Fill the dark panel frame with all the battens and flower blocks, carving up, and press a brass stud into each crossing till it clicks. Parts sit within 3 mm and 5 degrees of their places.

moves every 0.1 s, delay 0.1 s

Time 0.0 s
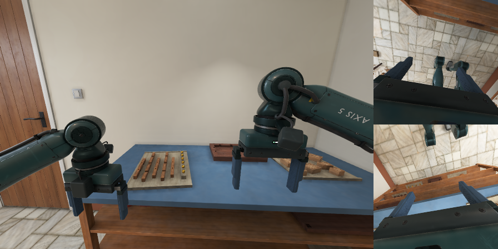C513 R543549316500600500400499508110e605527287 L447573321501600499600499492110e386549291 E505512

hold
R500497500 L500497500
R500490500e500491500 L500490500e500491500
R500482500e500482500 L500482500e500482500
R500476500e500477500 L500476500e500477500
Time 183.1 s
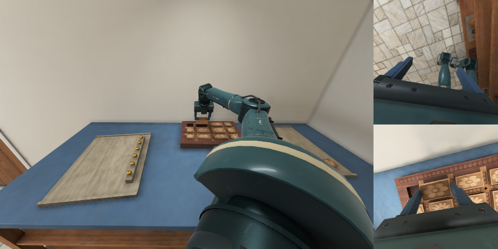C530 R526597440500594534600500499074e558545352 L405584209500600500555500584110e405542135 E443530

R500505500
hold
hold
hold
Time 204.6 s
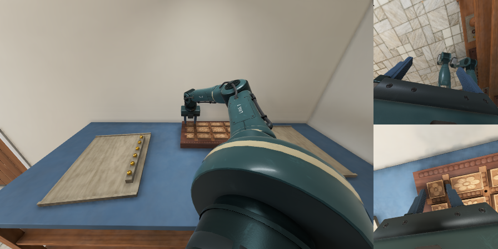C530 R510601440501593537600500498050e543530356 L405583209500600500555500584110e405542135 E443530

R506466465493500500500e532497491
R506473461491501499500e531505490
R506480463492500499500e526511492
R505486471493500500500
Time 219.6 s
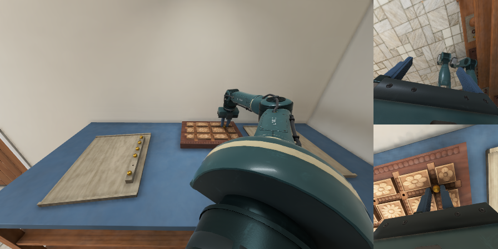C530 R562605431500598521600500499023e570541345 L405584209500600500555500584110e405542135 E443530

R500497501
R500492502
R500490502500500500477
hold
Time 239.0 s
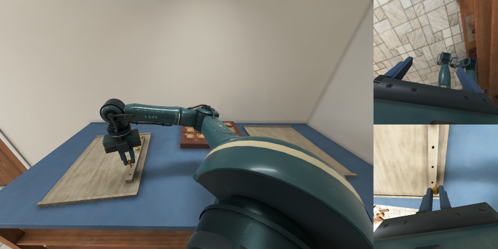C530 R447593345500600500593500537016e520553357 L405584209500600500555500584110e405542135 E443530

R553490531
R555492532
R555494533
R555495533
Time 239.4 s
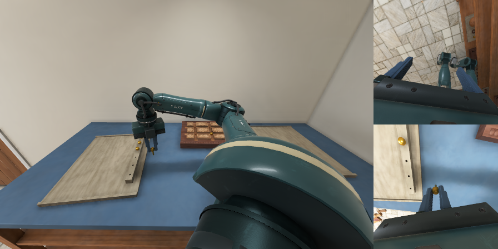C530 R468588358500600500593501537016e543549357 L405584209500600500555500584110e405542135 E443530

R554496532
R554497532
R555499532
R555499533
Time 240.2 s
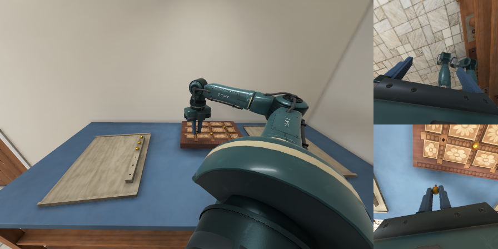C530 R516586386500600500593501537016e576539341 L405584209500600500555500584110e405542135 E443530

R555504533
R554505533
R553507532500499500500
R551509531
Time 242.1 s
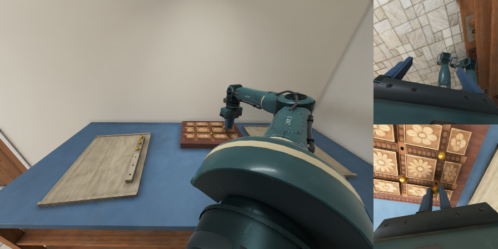C530 R561598413500600500593500537016e578537339 L405584209500600500555500584110e405542135 E443530

R501508500
R500510500
R500510500e500505501
R500511500
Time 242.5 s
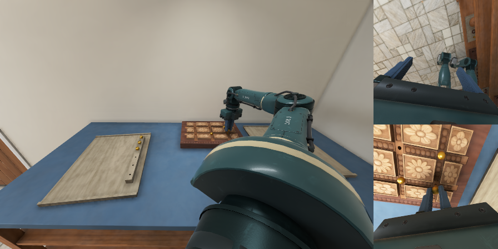C530 R562601413500600500593500537016e578537339 L405583209500600500555500584110e405542135 E443530

R500511500
hold
R500502500
R500500500
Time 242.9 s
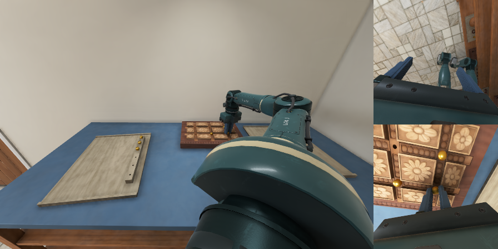C530 R562605413500600500593500538016e578539340 L405584209500600500555500584110e405542135 E443530

hold
R500500500500500500510
R500500500500500500507
hold
hold
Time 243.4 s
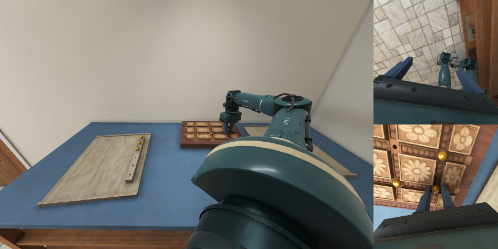C530 R562605413500600500593500537024e578539340 L405584209500600500555500584110e405542135 E443530

R500499500
R500494500
R500490500500500500477
R500491500
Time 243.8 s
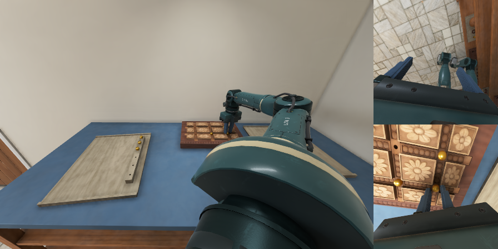C530 R562604413500600500593500537019e578539340 L405584209500600500555500584110e405542135 E443530

R500497500
R500503501
R500507500
R500507500
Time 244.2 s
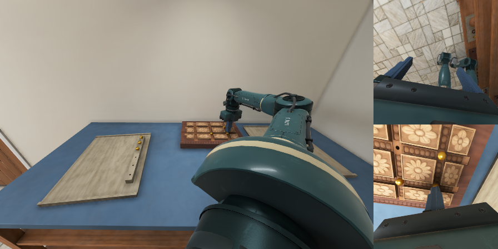C530 R562603413500600500593500537000e578539339 L405584209500600500555500584110e405542135 E443530

R500506500
R500504500
hold
hold
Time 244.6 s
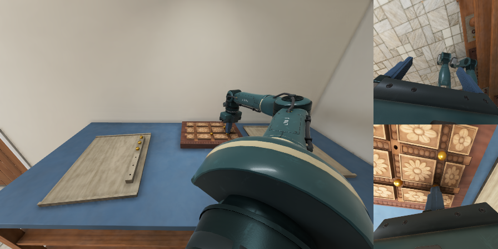C530 R562605413500600500593500537000e578539340 L405584209500600500555500584110e405542135 E443530

R500506500
R500508500
R500511500
R500513500
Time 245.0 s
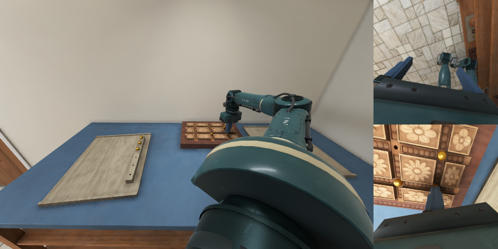C530 R562605413500600501593500537000e578539340 L405584209500600500555500584110e405542136 E443530

hold
hold
R500500500
R498489500499500500536
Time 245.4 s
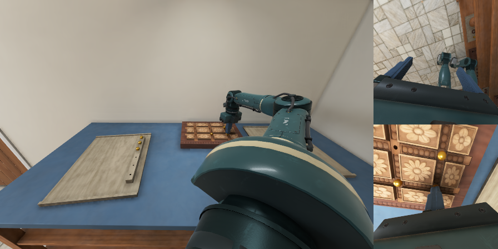C530 R562605413500600501593500537000e578539340 L405584209500600500555500584110e405542136 E443530

R489483497500500500500
R477483492
R460489489
R446492486
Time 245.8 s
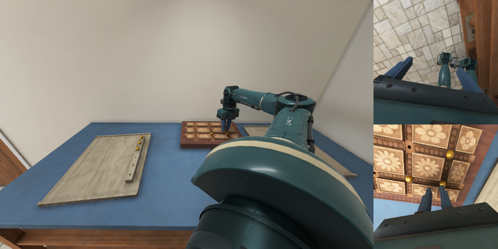C530 R555599411500600500593500537025e579538339 L405584209500600500555500584110e405542135 E443530

R439494483
R438495482
R437497483
R436497483
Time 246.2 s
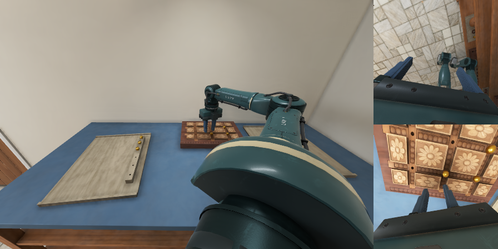C530 R529596404500600500593500537036e575539342 L405584209500600500555500584110e405542135 E443530

R436498483
R437499483
R437499483500500500500
R437499483e460509518
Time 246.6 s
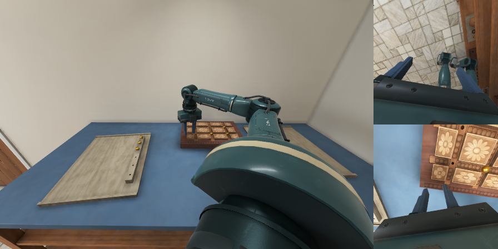C530 R501596397500600500593500537036e563544350 L405584209500600500555500584110e405542135 E443530

R437500483e456508515
R437500484
R437502483
R437502483
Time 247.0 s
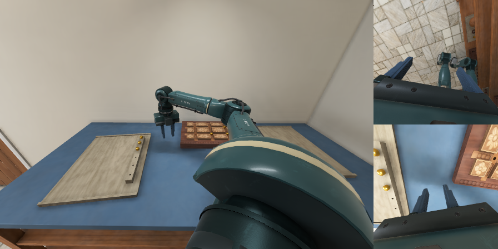C530 R474596390500600500593500537036e545548356 L405584209500600500555500584110e405542135 E443530

R438502483
R441503484
R450503486
R460504489
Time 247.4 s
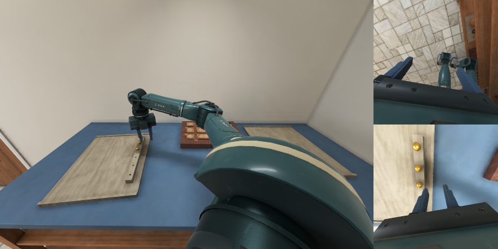C530 R448597382500600500593500537036e521551358 L405584209500600500555500584110e405542135 E443530

R475505494
R487506497
R496504499
hold
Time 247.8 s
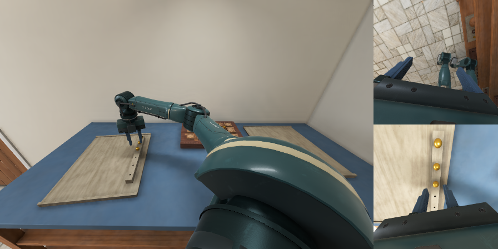C530 R439598380500600500593500537036e510552356 L405584209500600500555500584110e405542135 E443530

R500501500
hold
hold
hold
R500505500500500500492
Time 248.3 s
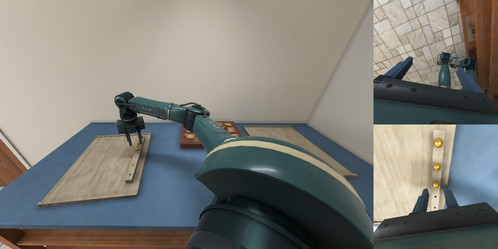C530 R438599380500600500593500537036e510552356 L405584209500600500555500584110e405542135 E443530

R501511500
R501517500
R500518501
R500516500
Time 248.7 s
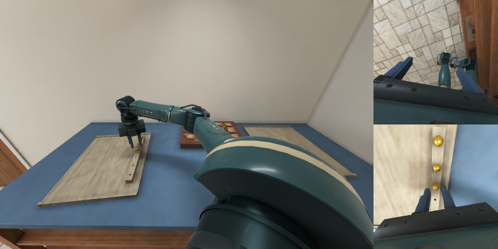C530 R439604380500600500593500537028e510554356 L405584209500600500555500584110e405542135 E443530

R500510500
R500505500
hold
hold
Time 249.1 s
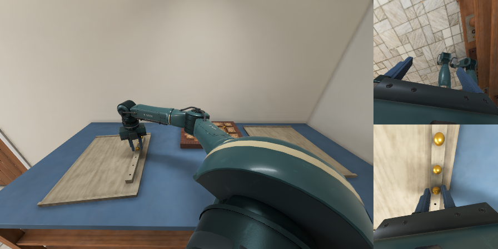C530 R439608380500600500593500537028e510556356 L405584209500600500555500584110e405542135 E443530

R500500500500500500481
hold
hold
hold
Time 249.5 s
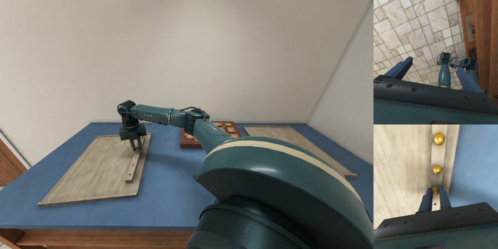C530 R439608380500600500593500537017e510556356 L405584209500600500555500584110e405542135 E443530

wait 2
R500494500
R500489500
R500485500
R500483500
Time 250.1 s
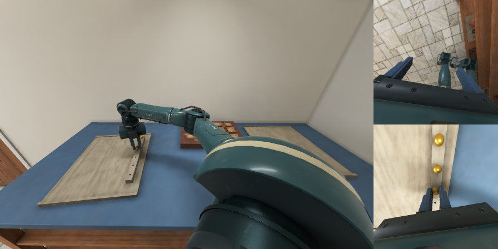C530 R439606380500600500593500537016e510555356 L405584209500600500555500584110e405542135 E443530

R500480500
R502479501
R510481504
R521483509
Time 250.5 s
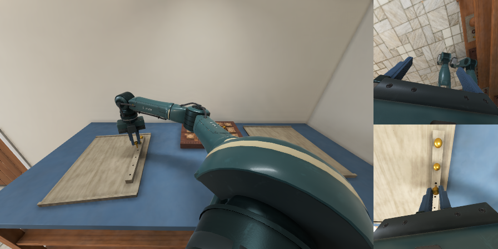C530 R439598380500600500593500537016e510552356 L405584209500600500555500584110e405542135 E443530

R537487516
R549489522
R556492525
R557495525
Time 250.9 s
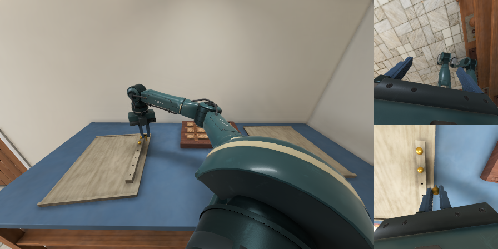C530 R453592387500600500593500537016e523550358 L405584209500600500555500584110e405542135 E443530

R557497525
R557499525
R557500525
R558501526
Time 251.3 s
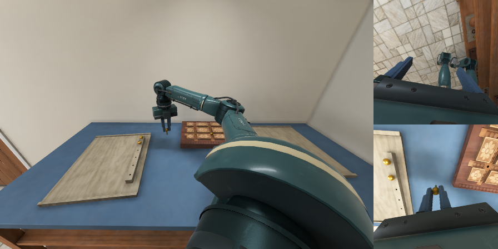C530 R478590397500600500593500537016e541548357 L405584209500600500555500584110e405542135 E443530

R557503525
R554505524
R547507521
R538508518
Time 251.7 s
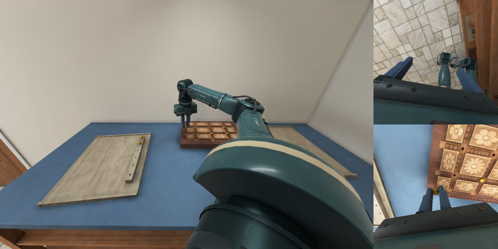C530 R502592408500600500593500537016e554546354 L405584209500600500555500584110e405542135 E443530

R525510512
R514511506
R506509502
R502507501
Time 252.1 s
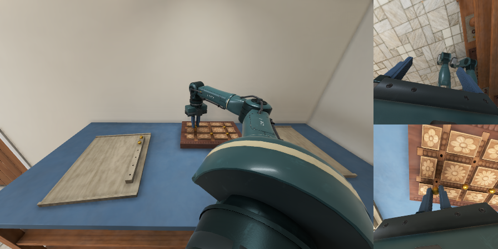C530 R514596413500600500593500537016e559545352 L405584209500600500555500584110e405542135 E443530

R499505500
R499505499
hold
R500501500
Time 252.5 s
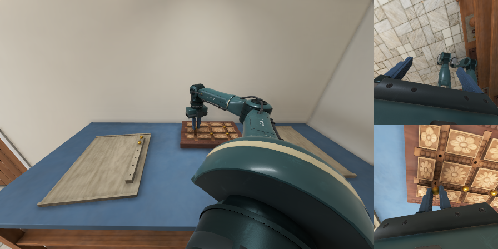C530 R515598413500600500593500537016e559546352 L405584209500600500555500584110e405542135 E443530

hold
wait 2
R499504501
R498509501
R499511501
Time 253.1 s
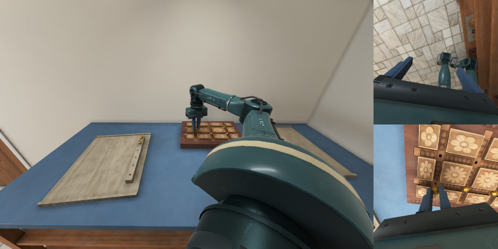C530 R515599413500600500593500537016e559546352 L405584209500600500555500584110e405542135 E443530

R500510500
R500510500
R500510500
R500507500
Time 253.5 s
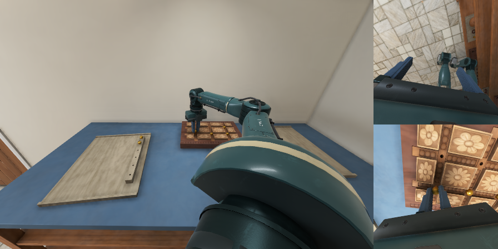C530 R514604414500600500593500537016e558547352 L405584209500600500555500584110e405542135 E443530

hold
hold
hold
R500500500500500500510
R500500500500500500507
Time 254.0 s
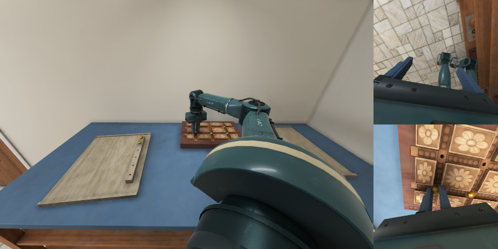C530 R514606414500600500593500537016e558547352 L405584209500600500555500584110e405542135 E443530

hold
hold
R500497500
R500491499
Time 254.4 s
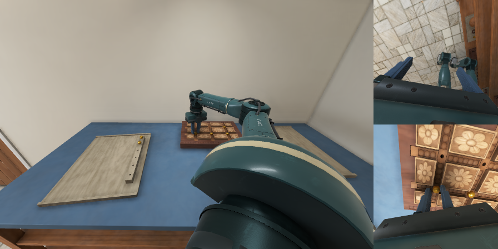C530 R514605414500600500593500537023e558547352 L405584209500600500555500584110e405542135 E443530

R500490499500500500477
R500494500
R500500500
R500505500
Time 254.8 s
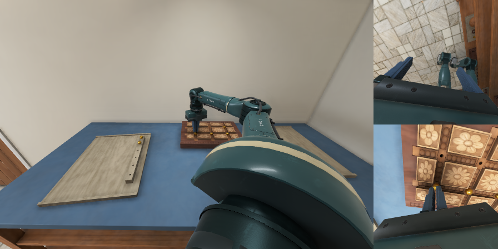C530 R514602413500600500593500537001e559546352 L405584209500600500555500584110e405542135 E443530

R500507500
R500507500
R500505500
R500503500
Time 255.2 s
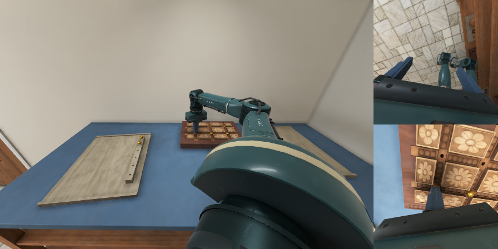C530 R514605413500600500593500537000e559547352 L405584209500600500555500584110e405542135 E443530

hold
hold
R500506500
R500508500
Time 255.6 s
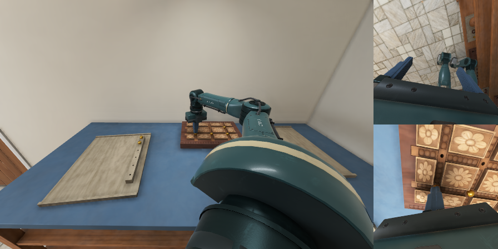C530 R514605414500600501593500537000e559547352 L405584209500600500555500584110e405542135 E443530

R500511500
R500513500499500500500
hold
hold
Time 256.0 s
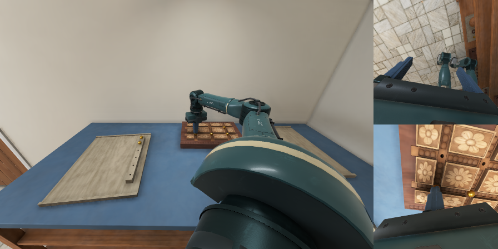C530 R514605414499600501593500537000e559547353 L405584209500600500555500584110e405542136 E443530

hold
R500500500
R499490499499500499536
R490482497500500500500
R479481493502500501500
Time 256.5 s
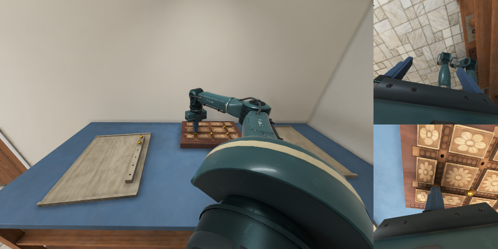C530 R514602413500600500593500537003e558547352 L405584209500600500555500584110e405542135 E443530

R462487489503500501500
R449491485504500501500e482500508
R441493483504500502500
R440495483504500502500
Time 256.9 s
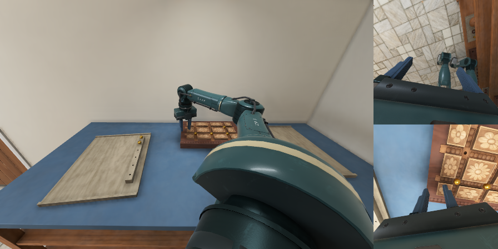C530 R496597408499600505593499537036e554547354 L405584209500600500555500584110e405542135 E443530

R440498482504500502500
R439498482505500502500
R439499482505500502500
R440500483504500502500
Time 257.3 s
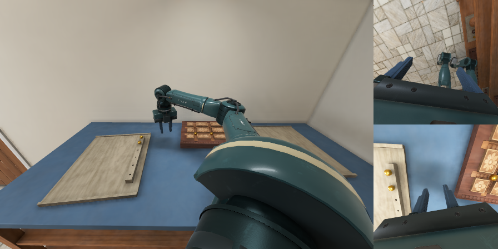C530 R470595401496599512593500537036e540548357 L405583209500600500555500584110e405542135 E443530

R443502484504500502500
R446503484504500502500
R455504486504500502500
R465504490
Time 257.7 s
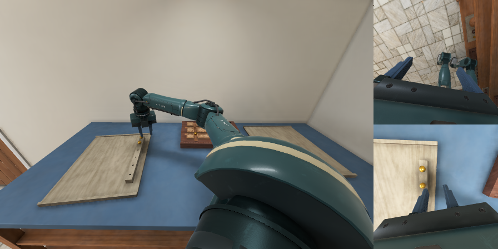C530 R446596394493598517593500537036e522551358 L405584209500600500555500584110e405542135 E443530

R478505494502500501500
R489506497
R497505499
hold
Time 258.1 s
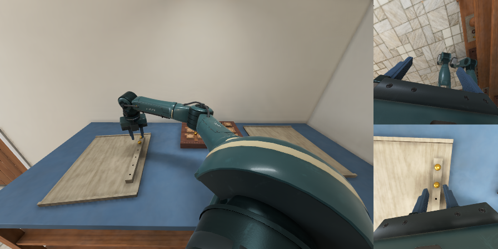C530 R437598391493598520593500537036e513552357 L405584209500600500555500584110e405542135 E443530

hold
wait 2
R500505502500500500492
R500510505
R500516504
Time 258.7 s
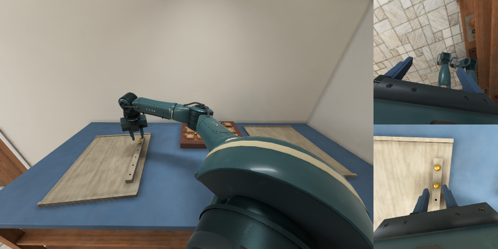C530 R438600392493598520593500537029e513552357 L405584209500600500555500584110e405542135 E443530

R500518502
R500515500
R500510500
R500505500
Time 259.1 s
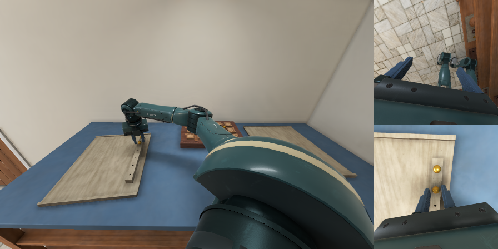C530 R438606393493598520593500537028e513555356 L405584209500600500555500584110e405542135 E443530

R500502500
hold
R500500500500500500481
hold
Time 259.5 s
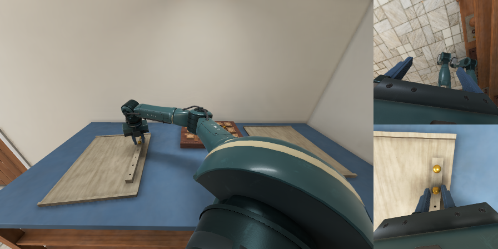C530 R438607393492598520593500537027e513555356 L405584209500600500555500584110e405542135 E443530

hold
hold
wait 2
R500495500
R500489500
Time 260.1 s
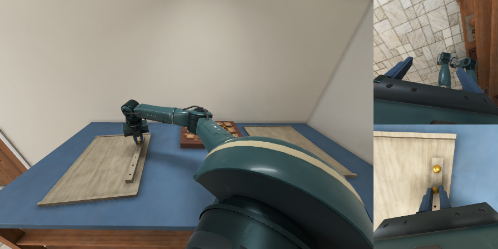C530 R438607393493598520593500537016e513555356 L405584209500600500555500584110e405542135 E443530

R500485500
R500483500
R500481500
R502481500
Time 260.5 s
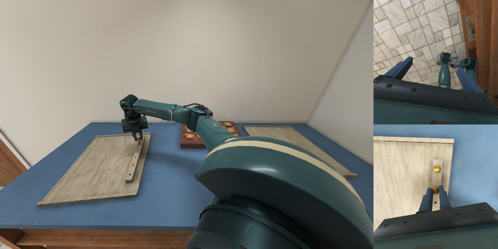C530 R438600393492598520593500537016e513553357 L405584209500600500555500584110e405542135 E443530

R511485504
R524491510
R541494517
R554496521
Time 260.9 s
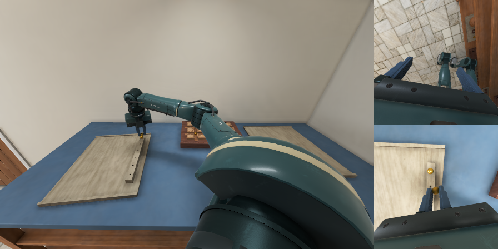C530 R445595395492598520593500537016e517551357 L405584209500600500555500584110e405542135 E443530

R561497524
R562498525
R562498524
R562499524
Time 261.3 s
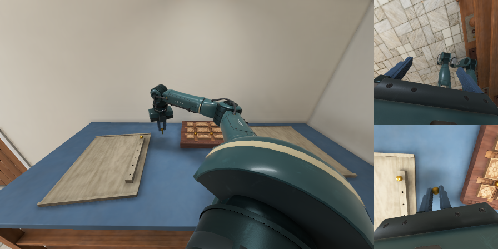C530 R470594406492598520593500537016e538549358 L405584209500600500555500584110e405542135 E443530

R562499525
R562499525
R562499525
R562500525
